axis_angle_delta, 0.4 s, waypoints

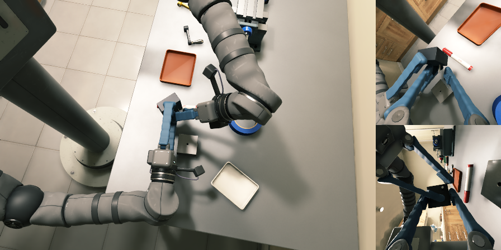R 480 131 112, -42 91 0, 11 5 -99, 59. L 508 143 102, -62 -16 -77, 44 74 -51, 32. Camera 629 -73 748, -13 29 -95, 86 51 4

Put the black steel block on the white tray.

right position: -0.1 0.0 0.1; rotation: -0.79 0.32 0.53 0.1; gripper: 4.9
left position: 2.2 4.0 1.3; rotation: -0.80 -0.48 -0.35 18.8; gripper: 7.2
